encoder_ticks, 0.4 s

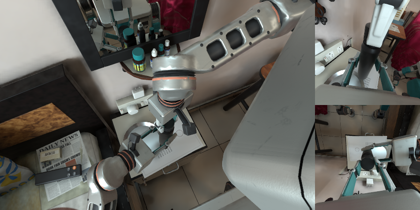R joints 134 -1 -95 99 -114 100 -128, 509 83 266, 0 0 -100, -29 96 0, 45. L joints 25 28 -14 130 -131 70 -65, 509 83 168, 31 -85 -43, -94 -34 0, 50. Torso joints 71. Camera 334 188 816, 40 -16 -90, -38 -92 0
3575,2039,962,3177,747,3186,591,45,2337,2372,1892,3532,561,2841,1313,50,71

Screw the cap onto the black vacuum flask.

3544,2039,986,3174,704,3229,964,35,2337,2373,1893,3533,561,2841,1315,40,71
